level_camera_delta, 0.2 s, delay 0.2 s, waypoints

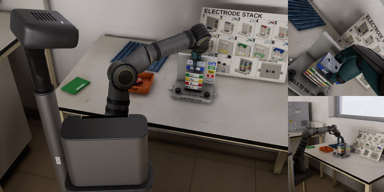R 210 698 1130, 0 100 0, 26 0 97, 29, tips 12 17 104, 18 58 105, 3 59 105. Base. Camera 843, 0 61 80, 100 1 0

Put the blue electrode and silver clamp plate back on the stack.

R500502501500499500486t501517496i499489497m500495499 B500500500
